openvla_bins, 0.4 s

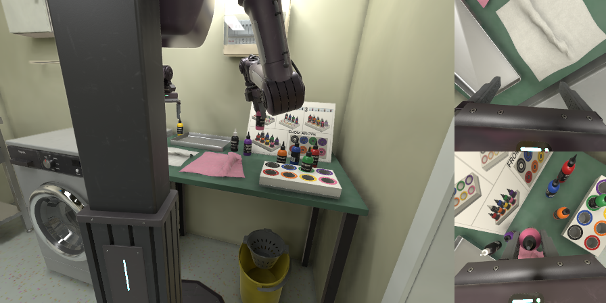R 148 -159 894, 29 86 42, 34 32 -89, 36. L -305 -173 1029, -3 95 32, -84 15 -52, 110. Base. Camera 343, 4 -95 -32

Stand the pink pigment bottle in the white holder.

133 130 116 128 129 128 75 128 128 128 128 128 128 255 128 128 128
